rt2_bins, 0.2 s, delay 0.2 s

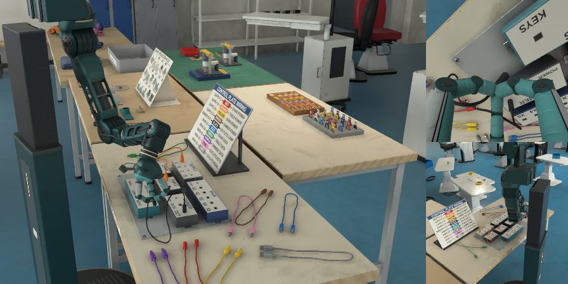R 120 -435 915, 12 -6 -99, 98 15 11, 1, tips 0 -10 136, 5 3 134, -10 6 136. Base. Camera -607 -1788 1744, 54 75 -37, 81 -58 0

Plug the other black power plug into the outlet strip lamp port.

0 126 132 118 129 130 130 255 128 127 130 130 129 130 126 129 130 128 128 128
